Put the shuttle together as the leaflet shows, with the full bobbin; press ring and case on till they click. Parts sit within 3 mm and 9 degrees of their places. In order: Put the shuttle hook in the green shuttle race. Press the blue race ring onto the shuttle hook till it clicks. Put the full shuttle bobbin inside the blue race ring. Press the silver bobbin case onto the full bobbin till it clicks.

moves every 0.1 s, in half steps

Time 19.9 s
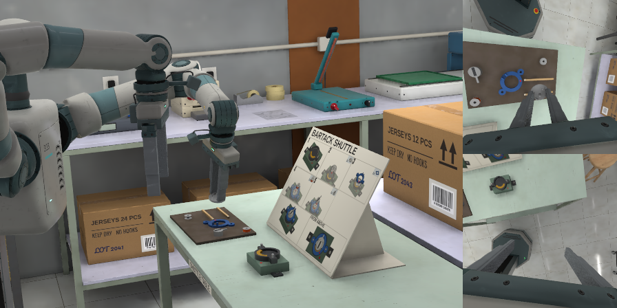C513 R458602621500600500498500400128e388527572 L481653769489595530446469578031e456575828

L535490389492416468500
L537496384490412469500e536488431
L535498385489410472500e536492429
L535500385488408475500e534494430
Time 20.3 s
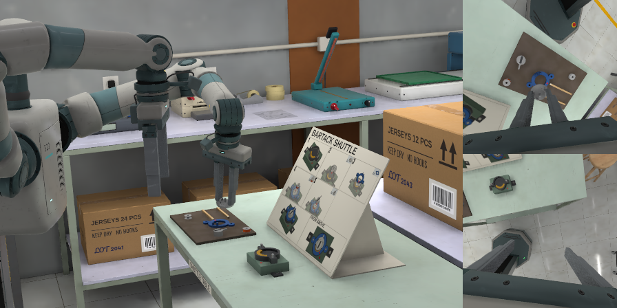C513 R458602621500600500498500400128e389526572 L487653752492597521413483546031e462573817

L537500384487408475500e531496429
L538502386487406477500e528494428
L538500386486406480500e527498428
L538500386487406482500e526500427
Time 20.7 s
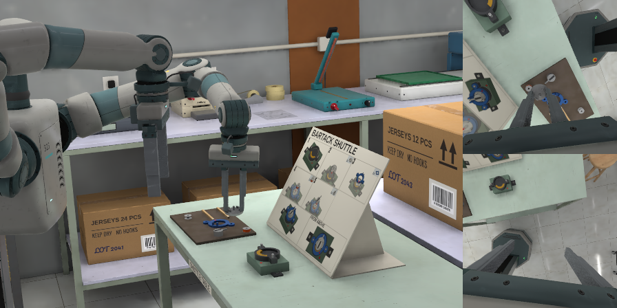C513 R458602620500600500498500400128e389526572 L493653734495599512400495499031e467572806

L535498385485406482500e525504425
L535500385484406485500e522502424
L535500385483406488500
L538498386482406490500
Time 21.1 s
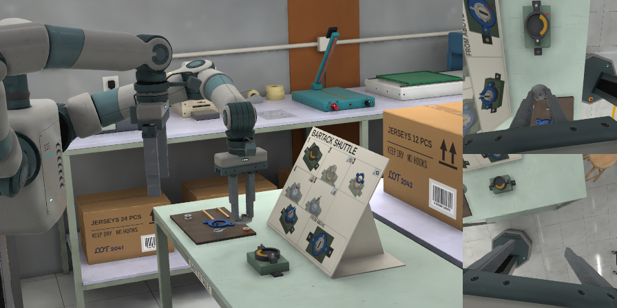C513 R458602620500600500498500400128e389526572 L499653716498600503413500451031e470572795

L538498386483406492500
L538498386484406494500
L536498387488406497500
L535498389491406500500
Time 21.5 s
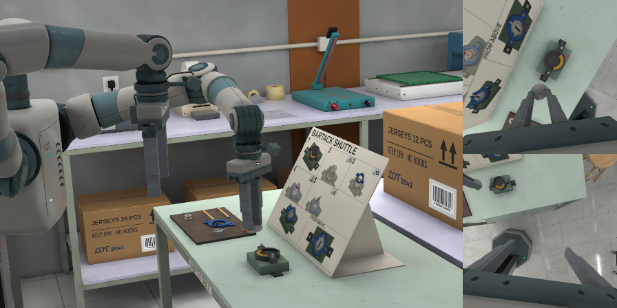C513 R458602620500600500498500400128e388526572 L505653698501600496447497415031e473573782

L533498395495410502500
L530498403497414503500
L527500415499426503500
L523504430498438501500
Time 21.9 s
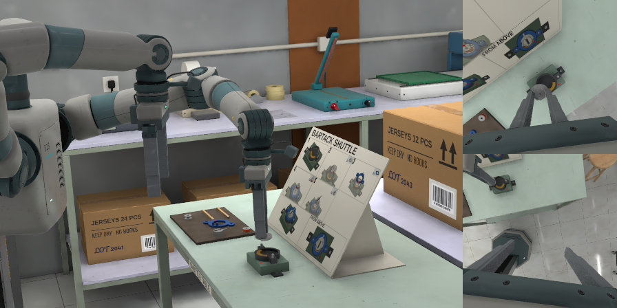C513 R458602620500600500498500400128e389526572 L510654683501600495488495401031e474574765

L515516451498456501500
L507524473
L502524490
L499514498499496498500
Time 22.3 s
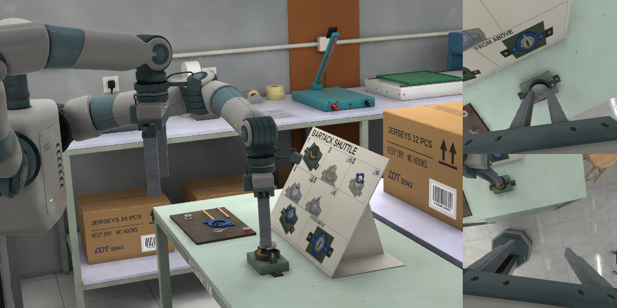C513 R458602620500600500498500400128e389526572 L512657678502600495503495400031e473576758

hold
hold
hold
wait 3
L499496503
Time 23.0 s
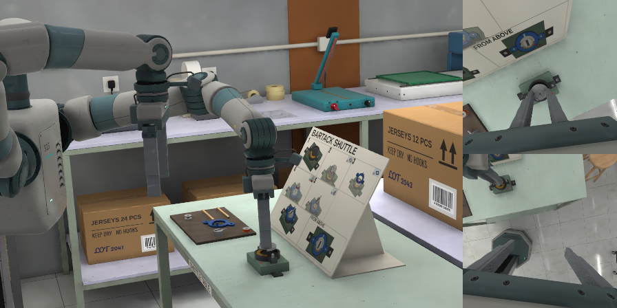C513 R458602620500600500498500400128e389526572 L512658678502600494504494400031e474576758

L498496505
hold
hold
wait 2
L500504500
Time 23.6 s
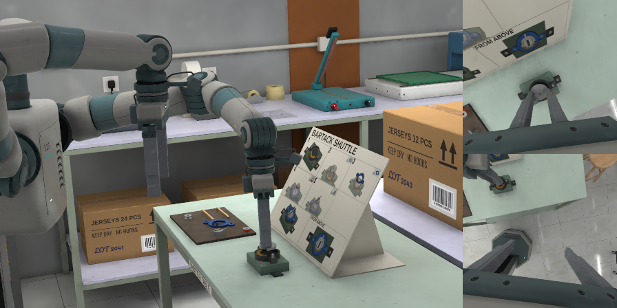C513 R458602620500600500498500400128e389526572 L512657679502600494504494400031e474576759

L501508497
L501514497
L499514498
L498514501
